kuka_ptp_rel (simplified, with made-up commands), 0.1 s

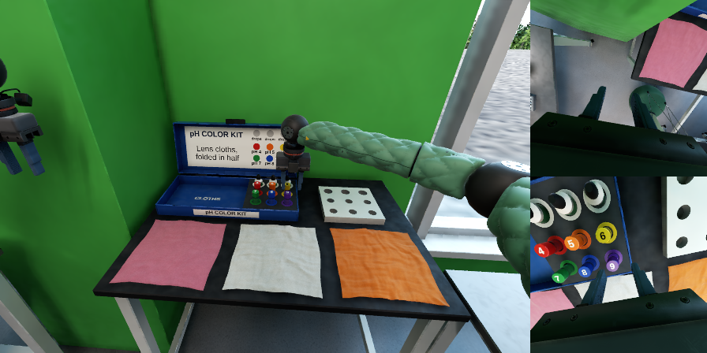R joints 87 24 -86 80 -94 91 -124, 897 -26 925, 0 0 -100, 0 -100 0, 45. L joints 146 82 -129 112 102 -103 29, 599 580 1126, -1 0 -100, 0 -100 0, 45. Torso joints 603. Base. Camera 153 12 1388, 86 6 -50, 8 -100 0

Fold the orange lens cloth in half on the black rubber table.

R: PTP_REL {A1 0.18, A2 1.00, A3 0.13, A4 0.81, A5 0.18, A6 0.24, A7 -0.19}
L: PTP_REL {A1 -1.26, A2 -1.64, A3 -0.11, A4 1.16, A5 0.61, A6 2.15, A7 2.14}
